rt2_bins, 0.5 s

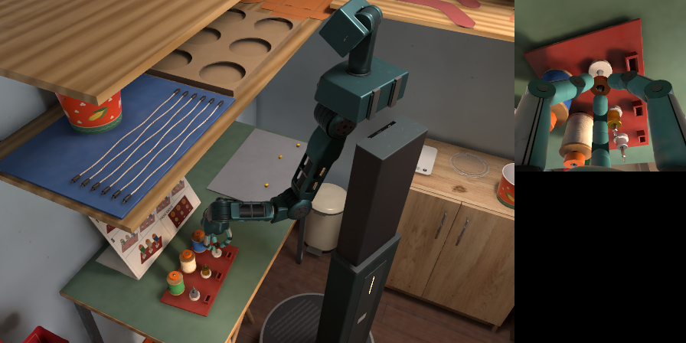R 277 325 947, 0 0 -100, -96 27 0, 20, tips 0 -18 152, 16 10 152, -16 9 152. Base. Camera -610 916 2223, 56 -50 -66, -66 -75 1

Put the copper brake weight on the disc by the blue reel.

0 128 129 106 128 128 128 246 128 128 128 128 128 128 128 128 128 128 128 128
